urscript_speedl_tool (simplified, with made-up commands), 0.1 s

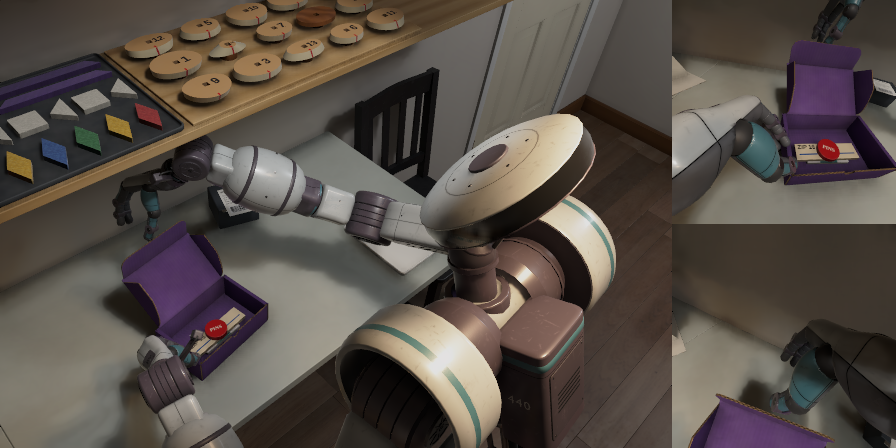R -395 1072 1072, -19 93 -32, -81 4 59, 64, tips 21 16 153, 30 100 154, 6 100 154. L -250 1206 805, 36 79 50, 88 -11 -47, 24, tips 28 -35 153, 30 -78 154, 6 -81 155. Base. Camera 2087, 5 69 72, 100 -7 0

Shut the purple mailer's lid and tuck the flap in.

right: speedl(in_tool([-0.007, 0.000, 0.013, 0.00, 0.00, 0.00]), a=5)
right: rq_move(118)
right: set_thumb([0.000, 0.000, 0.000])
right: set_index([0.000, 0.000, 0.000])
right: set_middle([0.000, 0.000, 0.000])
left: speedl(in_tool([0.000, 0.000, 0.000, 0.00, 0.00, 0.00]), a=5)
left: rq_move(203)
left: set_thumb([0.000, 0.000, 0.000])
left: set_index([0.000, 0.000, 0.000])
left: set_middle([0.000, 0.000, 0.000])
set_base([0.000, 0.000, 0.00])
